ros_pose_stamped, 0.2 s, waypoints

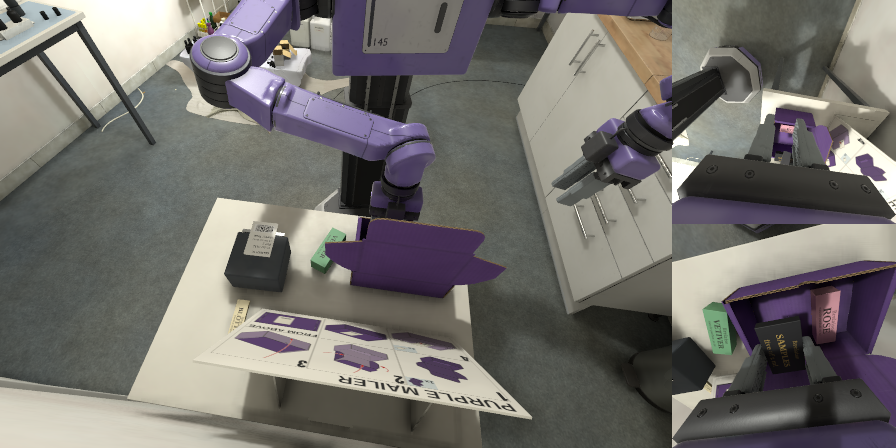R 504 -61 122, 21 -4 -98, 20 98 0, 51. L 507 240 266, -4 -21 -98, 98 -19 0, 28. Base. Camera 840 -196 693, -54 4 -84, 4 100 2
right_pose: {position: {x: 0.5036, y: -0.0611, z: 0.1224}, orientation: {x: 0.098, y: 0.990, z: -0.009, w: 0.105}}
right_gripper: {position: 0.0508}
left_pose: {position: {x: 0.5069, y: 0.2399, z: 0.2660}, orientation: {x: 0.768, y: 0.632, z: -0.080, w: 0.069}}
left_gripper: {position: 0.0276}
base: {forward: 0.0000, left: 0.0000, turn_left: 0.000}

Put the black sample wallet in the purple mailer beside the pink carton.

right_pose: {position: {x: 0.5067, y: -0.0608, z: 0.1123}, orientation: {x: 0.097, y: 0.990, z: -0.009, w: 0.105}}
right_gripper: {position: 0.0480}
left_pose: {position: {x: 0.5070, y: 0.2403, z: 0.2658}, orientation: {x: 0.768, y: 0.632, z: -0.080, w: 0.069}}
